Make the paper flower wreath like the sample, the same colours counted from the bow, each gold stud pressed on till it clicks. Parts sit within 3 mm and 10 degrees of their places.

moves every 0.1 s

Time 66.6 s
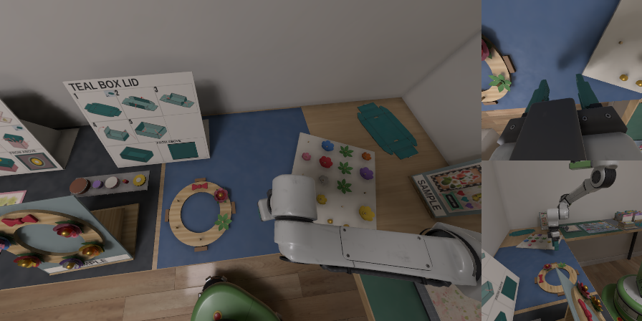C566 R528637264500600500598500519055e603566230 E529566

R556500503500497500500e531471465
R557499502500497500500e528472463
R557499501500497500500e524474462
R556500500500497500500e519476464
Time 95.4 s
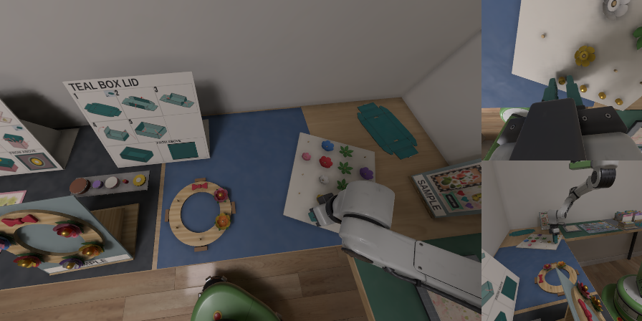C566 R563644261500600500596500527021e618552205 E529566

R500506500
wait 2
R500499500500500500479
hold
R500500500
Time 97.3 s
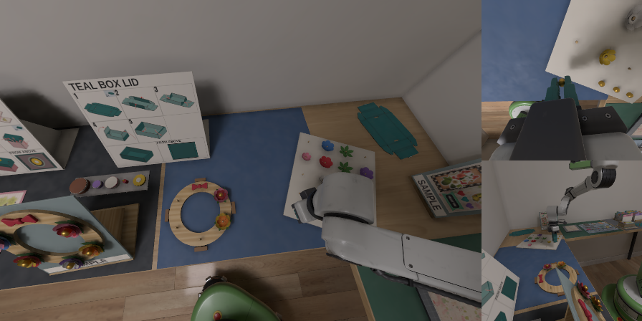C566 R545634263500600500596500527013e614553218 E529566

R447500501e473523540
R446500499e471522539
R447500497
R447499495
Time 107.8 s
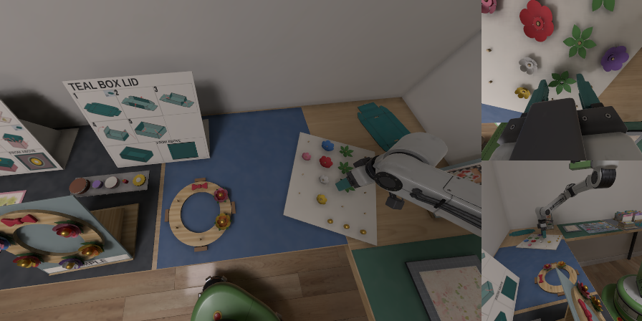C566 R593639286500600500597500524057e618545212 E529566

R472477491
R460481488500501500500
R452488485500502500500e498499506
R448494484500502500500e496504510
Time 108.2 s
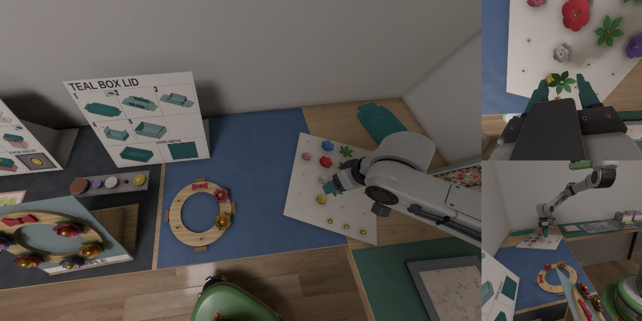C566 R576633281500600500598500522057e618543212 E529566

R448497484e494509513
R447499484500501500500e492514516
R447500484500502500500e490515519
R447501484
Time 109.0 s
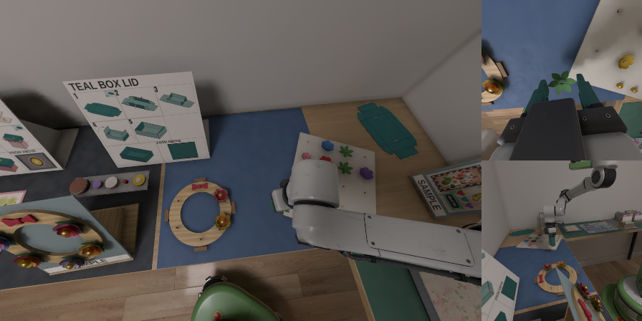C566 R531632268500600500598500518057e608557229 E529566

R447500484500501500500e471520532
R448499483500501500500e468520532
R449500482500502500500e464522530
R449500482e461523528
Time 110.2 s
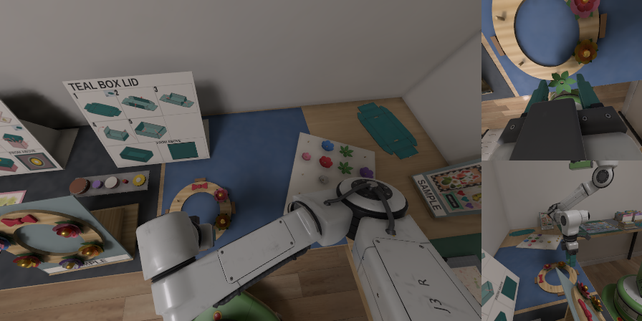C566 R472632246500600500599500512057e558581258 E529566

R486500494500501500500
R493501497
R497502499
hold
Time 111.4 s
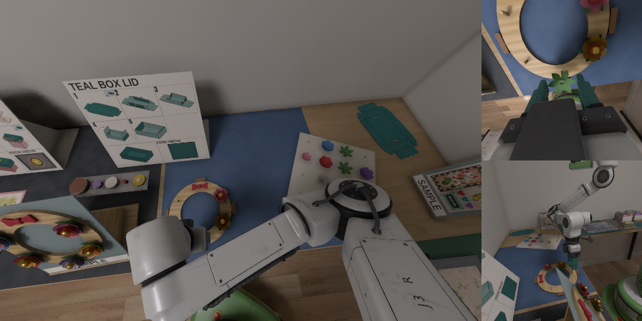C566 R470634245500600500599500511057e554583259 E529566

R500514500
R500513500
R500510499
R500508500
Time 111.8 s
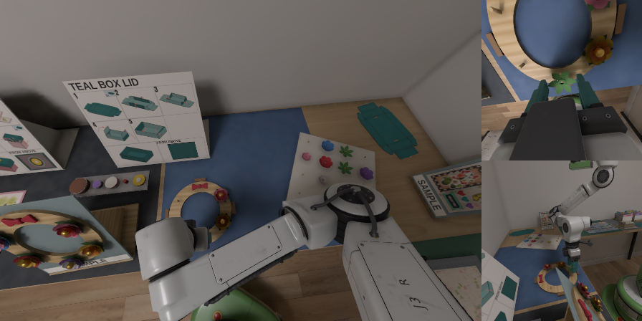C566 R470639245500600500599500511057e554585257 E529566

R500506500
R500504500
R500503500
R500503500
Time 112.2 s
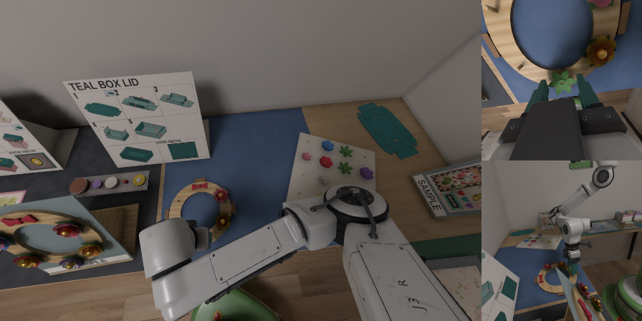C566 R470641246500600500599500511057e555586256 E529566

R500507500
R500511500
R500510499e500500500
R500506499
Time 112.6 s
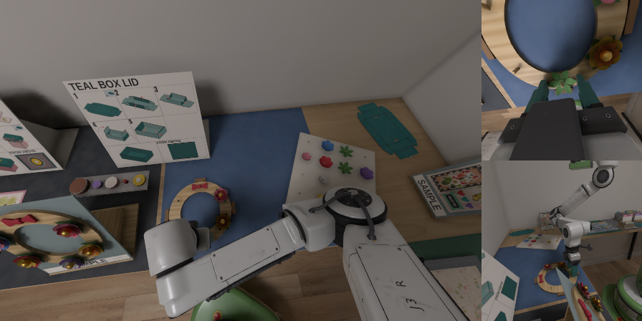C566 R470645245500600500599500511057e555586256 E529566

R500503500
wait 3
R500500500500500500510
hold
hold
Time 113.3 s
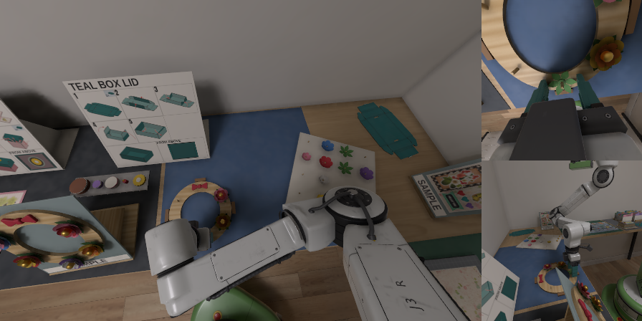C566 R470646245500600500599500511057e555586256 E529566

hold
hold
hold
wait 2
R500492500500500500497
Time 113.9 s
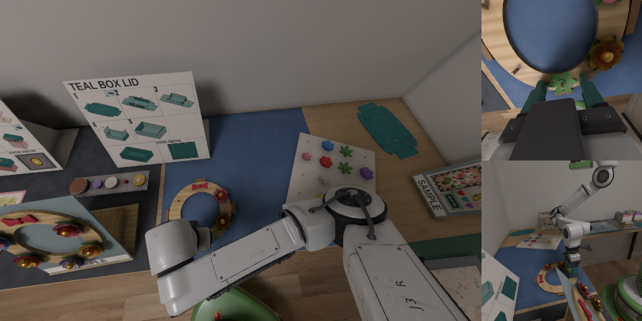C566 R470646245500600500599500511067e555586256 E529566

R502484501500500500496
R510480504500502500500
R521481509500503500500
R535486515500504500500
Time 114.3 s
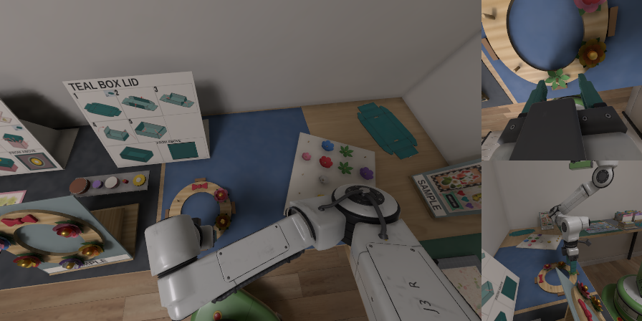C566 R474638247500600500600500509063e559584256 E529566

R545493519500504499497e546483490
R550497521500504499500e550480486
R551499522500504500497e551479481
R553500521500504500500
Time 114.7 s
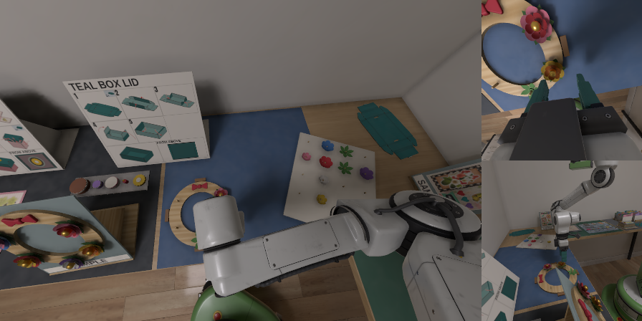C566 R494637256500600500600500503057e580576249 E529566

R553500521500504500497
R553500520500504500500
R554500520500504499500
R554499519500504499500e534476473
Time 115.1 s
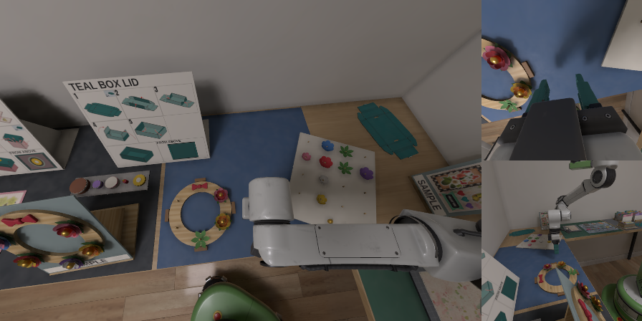C566 R517637264500600500600500497054e598568237 E529566

R553499519500504500500e530476473
R554500519500504500500
R554500519500504500500
R554499519500504500500
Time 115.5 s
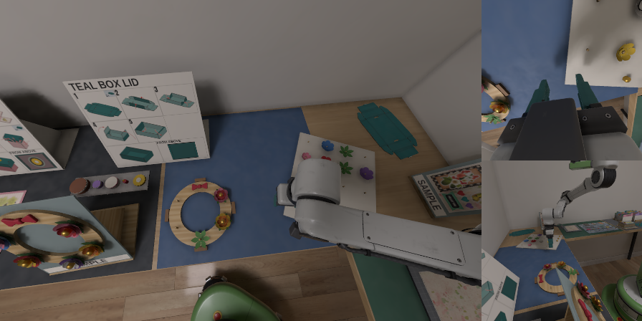C566 R540637272500600500600500491054e610559225 E529566

R553499518500504500500
R553500518500504499500e513483482
R554500519500504499500e511483485
R554500519500504500500e509486486
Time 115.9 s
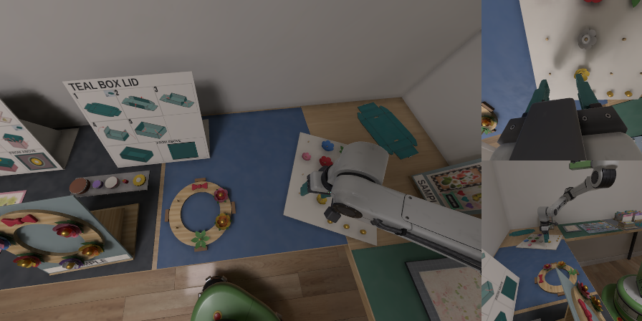C566 R563637279500600500599500485054e615552216 E529566

R554499518500504500500e507487489
R553499518500504500500
R554500519500504500500
R554500519501504500500
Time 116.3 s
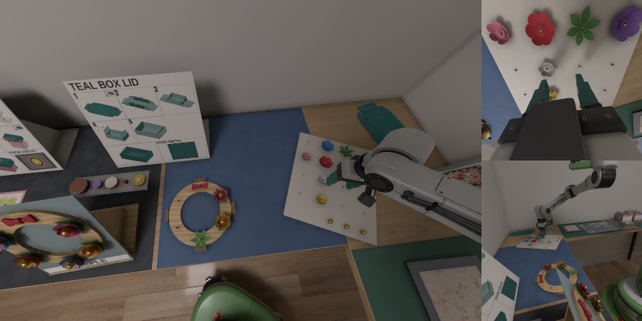C566 R587637287499600499598501479054e617548213 E529566

R553500518501504499500
R550501517500504499500e499495506
R546503516500503500500
R539504514500503500500
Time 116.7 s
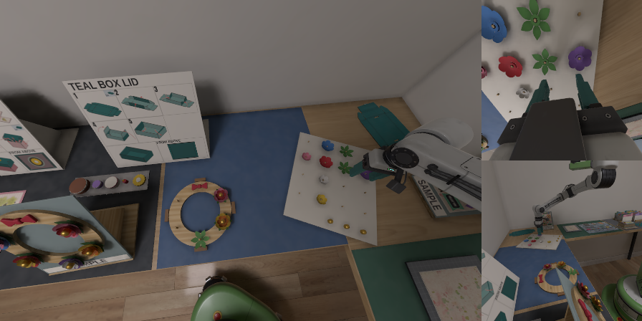C566 R608637294499600500597501474054e617547215 E529566

R530505510500504499500
R519507507500504499500
R510508504
R505506501
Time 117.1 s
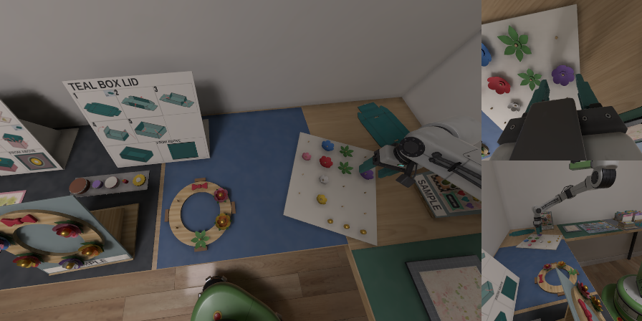C566 R618640297500600500595500470054e615549218 E529566

R502504500
hold
hold
hold
hold
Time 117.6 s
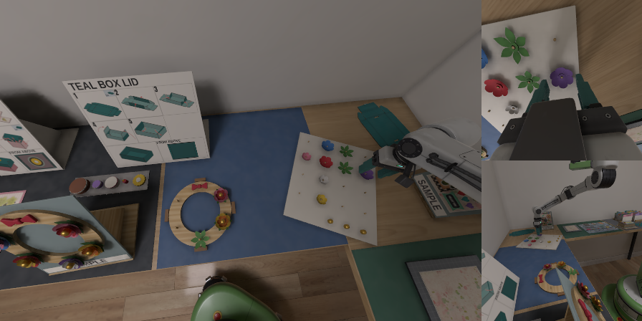C566 R618641297500600500595500470054e615550218 E529566

hold
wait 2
R500507500
R501513501
R500512501
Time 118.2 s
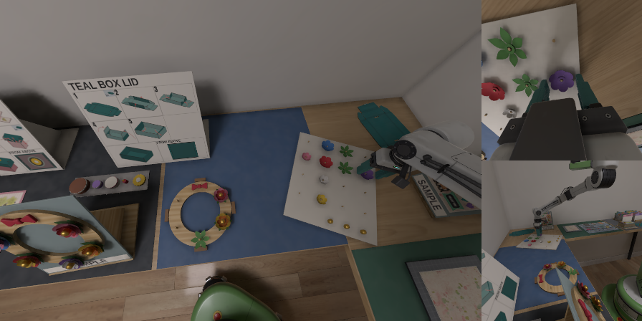C566 R618645297500600500595500470054e614552218 E529566

R500506500
hold
hold
R500499500500500500497
R500499500500500500496
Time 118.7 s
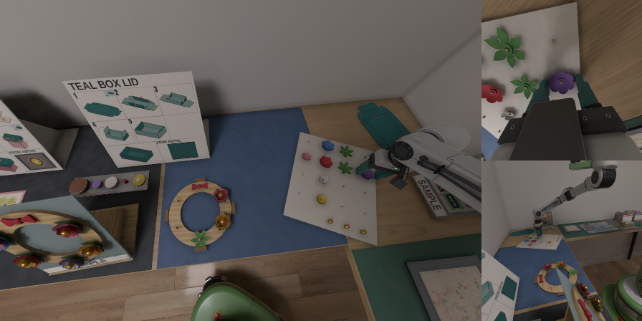C566 R618646297500600500595500470054e614553219 E529566

hold
hold
R499500500500500500497
hold
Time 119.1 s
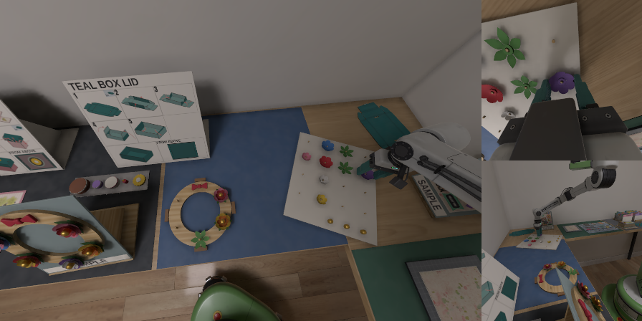C566 R618646297500600500595500470048e614553219 E529566

R500500500500500500497
hold
hold
hold
R500500500500500500497
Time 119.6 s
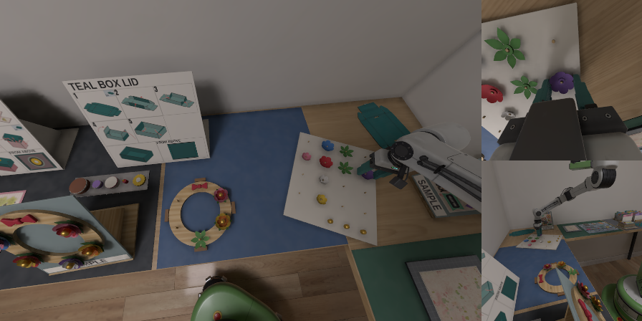C566 R618646298500600500595500470045e614553219 E529566

R500500500500500500496
hold
hold
hold
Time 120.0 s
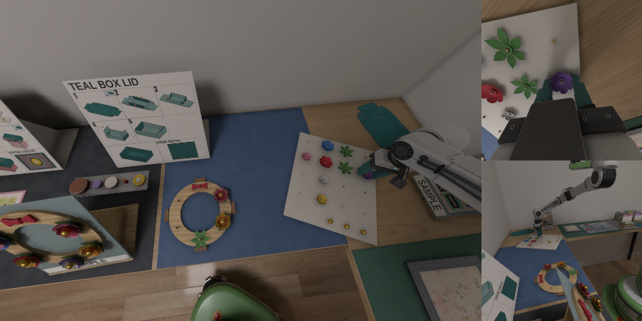C566 R618646298500600500595500470042e614553219 E529566

R500500500500500500497
R500500500500500500496
R499499500500500500509
R499499500501500500497e501497500
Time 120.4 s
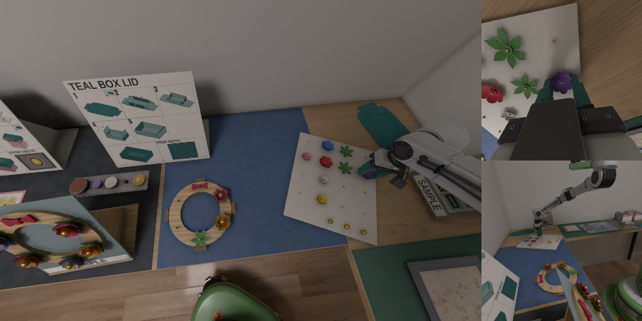C566 R618646298500600500595500470039e614553219 E529566

hold
R500500500500500500500
R500500499500500500509
R500500500500500500497
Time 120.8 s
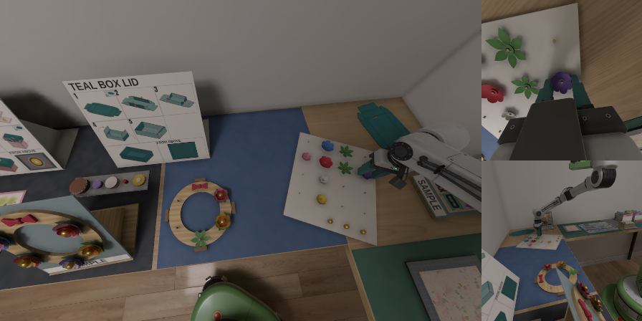C566 R618646298500600500595500470038e614552219 E529566

hold
hold
hold
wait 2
R500496499500500500497
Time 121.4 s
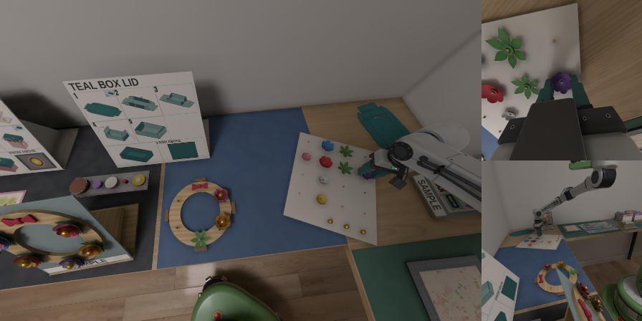C566 R618646298500600500595500470036e614552219 E529566

R500492499500500500496
R498485499500499500509
R493480498500499500497
R480479493500498500500
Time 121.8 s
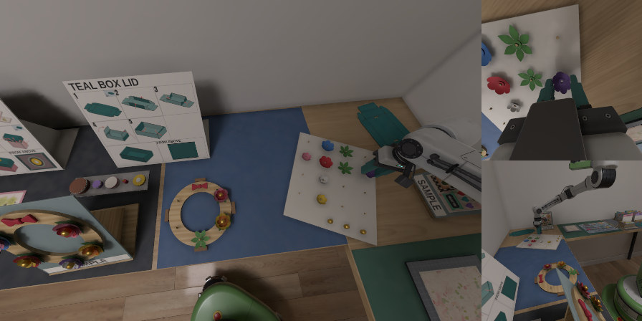C566 R616639297500600500596500471034e615549217 E529566

R467483488500497500500e506488491
R456488485500496500509e505490492
R451493482499496500500e503495494
R448496482499496501509e502500494
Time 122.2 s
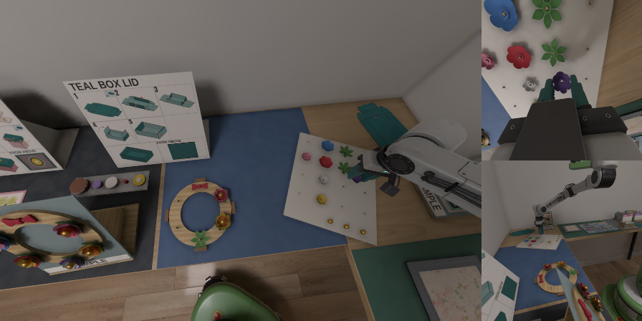C566 R597635290501600500597499476034e618546213 E529566

R447498482500496501509e500503498
R447500482500496500500e499505501
R448500482500496500500e497507505
R447500481500497501500e496508507
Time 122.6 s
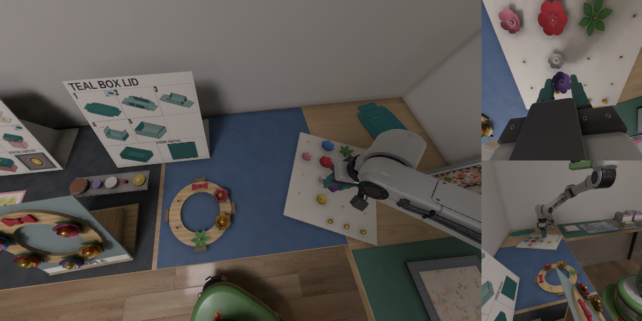C566 R575635283500600500598500482035e617547213 E529566

R447500482500497501500
R447500482499496500500
R448500482499496500500
R448500481500496500500
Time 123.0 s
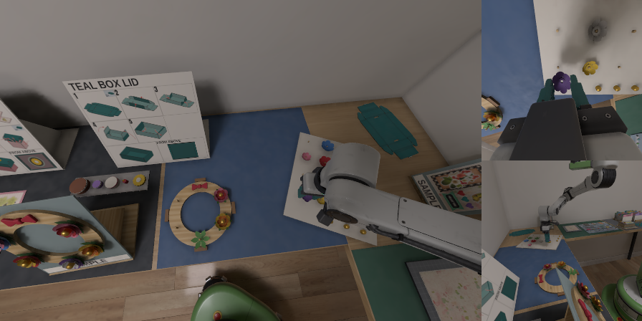C566 R552635276500600500599500487034e614552219 E529566

R447500481500496500500e485515523
R447500482500496500500e482516526
R448500482500497501500e479516527
R448500481500497501500
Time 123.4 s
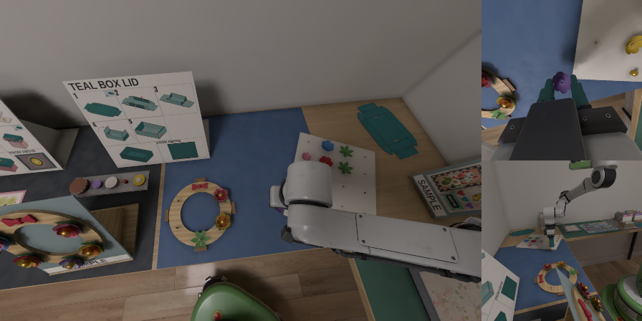C566 R530635268500600500600500492034e607559230 E529566

R448499482500496500500
R447500481500496500500
R447500481500496500500
R448500480500496500500e460520529
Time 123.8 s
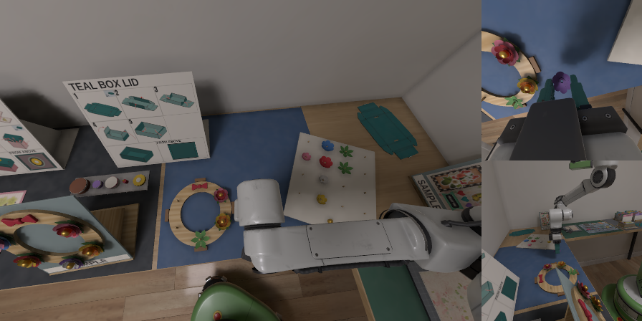C566 R507635261500600500600500498034e593569243 E529566

R449500479500496501500e457517528
R449500479500497501500
R449500479500497500500
R452500479500496500500
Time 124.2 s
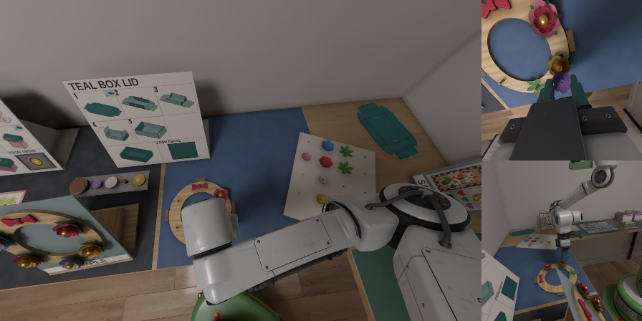C566 R485635252500600500600500503034e574576254 E529566

R456502480500496500500
R463504483500496501500e461511510
R472506487500496501500
R483507492
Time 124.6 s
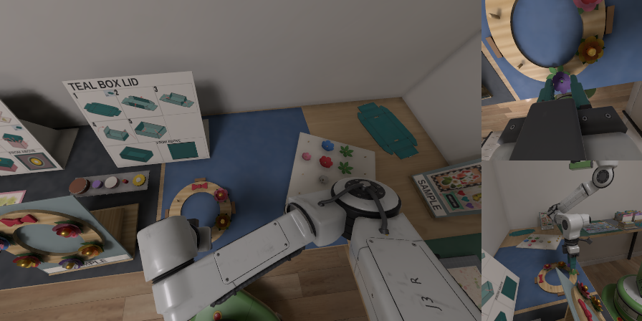C566 R471637246500600500600500509034e557582259 E529566

R492509496500498500500
R497507498
R499504500
hold
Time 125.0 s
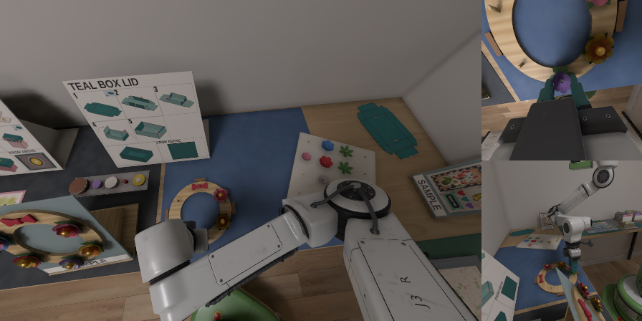C566 R470639245500600500599500510034e554583258 E529566

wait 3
R500500500
hold
hold
R500501500
R500502500
R500503500
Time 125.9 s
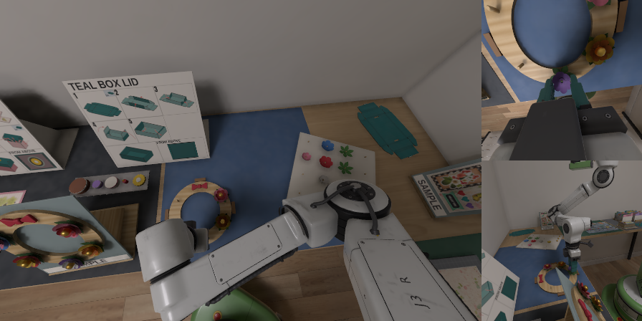C566 R470640245500600500599500510034e554583258 E529566

R500503500
R500503500
R500504500
R500507500500500500509
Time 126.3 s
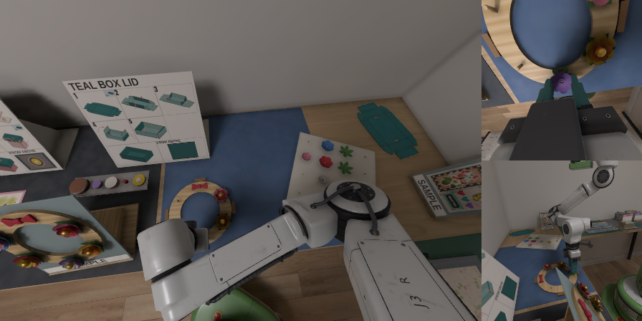C566 R470641245500600500599500510037e554584258 E529566

R500508500500500500509
R500506500500500500509
R500504500500500500509
R500502500500500500509
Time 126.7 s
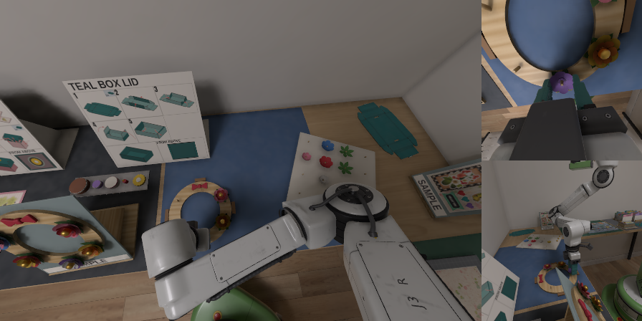C566 R470644245500600500599500510043e554585257 E529566

R500500500500500500509
hold
R500500500500500500509
hold
hold
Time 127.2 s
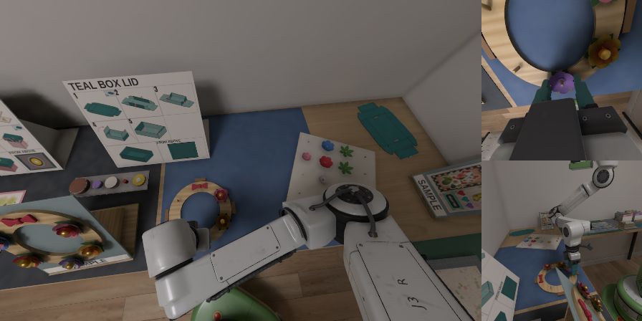C566 R470644245500600500599500510047e554585257 E529566

R500500500500500500510
R500500500500500500508
hold
hold
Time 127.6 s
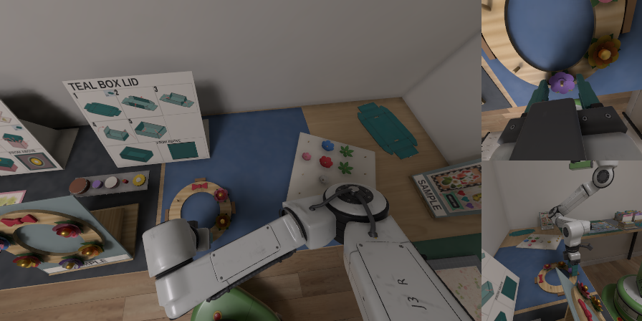C566 R470644245500600500599500510057e555585257 E529566

hold
hold
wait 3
R500492500500500500497
R503486501
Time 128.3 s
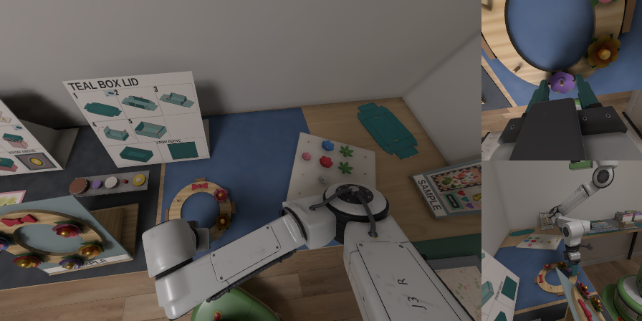C566 R470643245500600500599500510055e555585257 E529566

R513484506e513489503
R525487511500501500496e526485501
R536490516e538483495
R543494519500501500497e545482490
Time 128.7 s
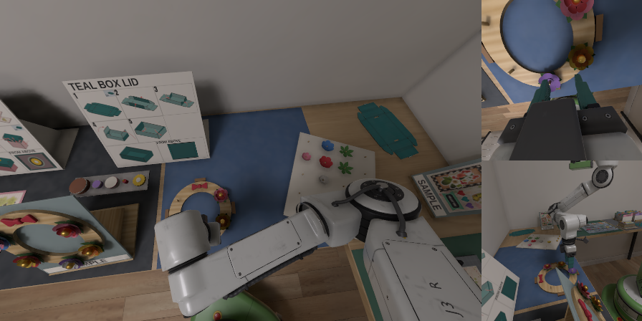C566 R479637249500600500600500509050e565579257 E529566

R547497521500501500500e548481485
R549499522500502500497e548480482
R550499522
R550499522500501499497
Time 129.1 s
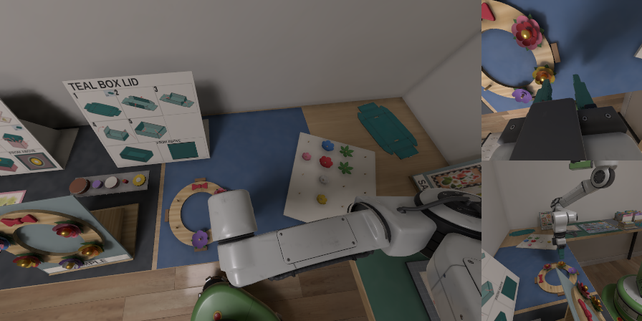C566 R500636258499600500600501507044e585571249 E529566

R550499523500501499500
R550500523e535477476
R550500522500501500500e532476476
R549500522e528478476
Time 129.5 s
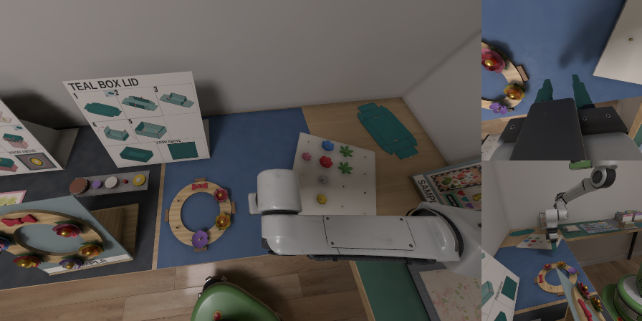C566 R521636268500600500600500506041e600561238 E529566

R550500522500501500500e524479477
R550499522500502500500
R550499523
R549499523
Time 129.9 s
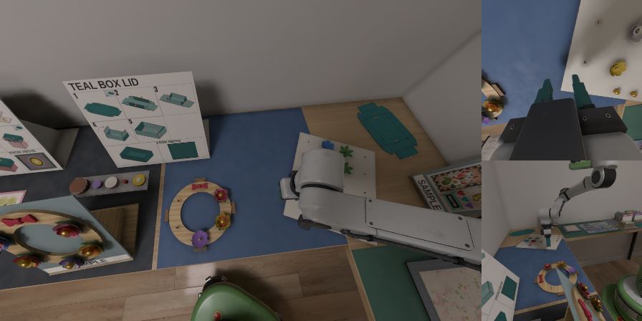C566 R543636277500600500600500504041e610553228 E529566

R549500522500501500500
R549500522e509485489
R547501521500501499500e507487492
R543502520500501499500e505492493
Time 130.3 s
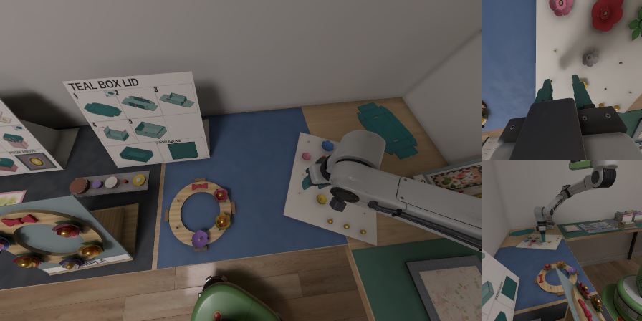C566 R564637286500600500600500503041e614547223 E529566

R536504516500502500500e503496495
R528505512e501499498
R518507508e500502499
R510508505e499503501
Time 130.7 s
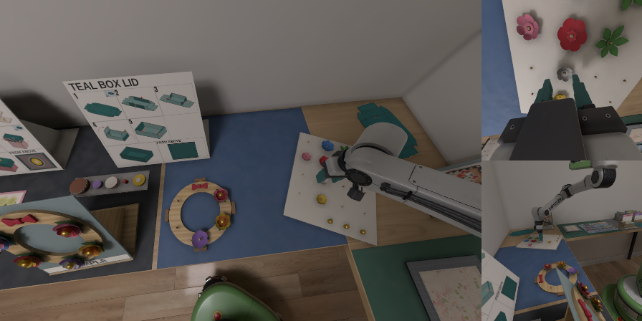C566 R576639291500600500600500501041e614547222 E529566

R504506502
R501503500
hold
hold
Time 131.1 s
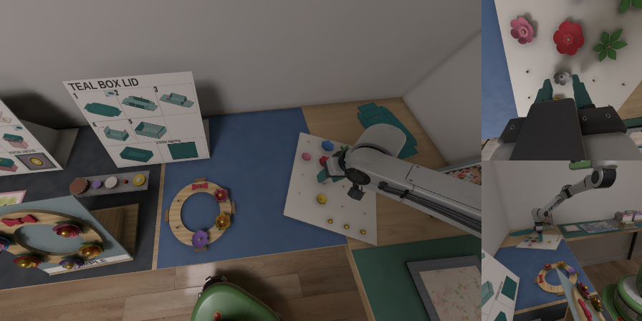C566 R577641292500600500600500501041e614548222 E529566

hold
hold
R500500500
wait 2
R500506500
R500512500
R500511500
